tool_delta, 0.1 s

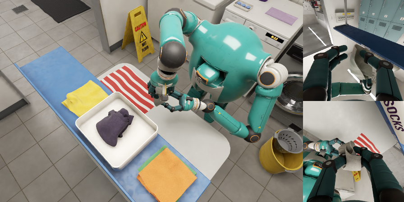R 41 583 420, -10 98 17, -99 -10 -4, 0, tips 0 -9 146, 12 6 148, -12 8 147. L 75 743 501, -96 -27 -2, 2 1 -100, 30, tips 0 24 146, 12 -23 147, -12 -23 147. Base. Camera 1809, 2 83 55, 100 -2 0

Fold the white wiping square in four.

R500500500t500518491i500485493m500487494 L499500505500500500501t500500500i500500500m500500500 B500500500
